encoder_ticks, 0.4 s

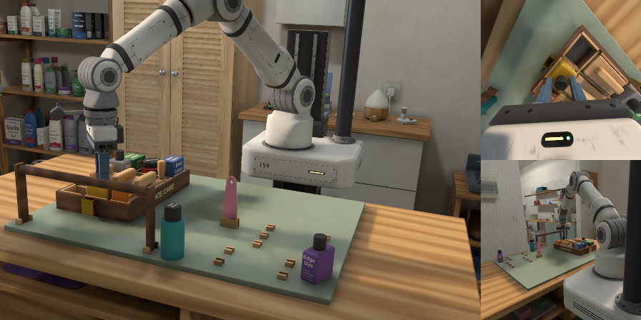R joints 26 46 77 0 57 21, 642 -283 96, 0 0 -100, -73 -68 0, 34. Torso joints 527. Base. Camera 1525 320 440, -92 -30 -27, -32 95 5
2343,2572,2919,2048,2699,2285,34,527,0,0,2048

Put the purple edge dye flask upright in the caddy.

2321,2532,2911,2047,2747,2296,34,527,0,0,2048
